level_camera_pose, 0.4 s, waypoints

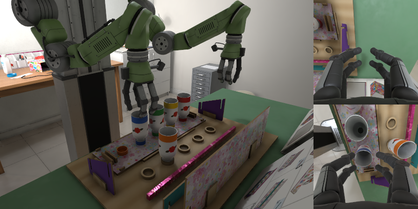R -53 271 591, 0 100 0, 59 0 -81, 49, tips 18 -33 147, 18 32 146, -18 32 146, -18 -33 147. L 299 258 848, 0 100 0, 70 0 72, 19, tips 18 18 146, 18 -17 146, -18 -18 146, -18 17 146. Base. Camera 1257, 0 40 92, 100 1 0
R487568398500600500559500419049t500500500i500500500m500500500r500500500 L575565462500600500570500572019t500500500i500500500m500500500r500500500 B500500500

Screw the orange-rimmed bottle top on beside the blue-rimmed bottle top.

R493567391501600500599499488050r500501500 L575564462500600500570500572019t500500499
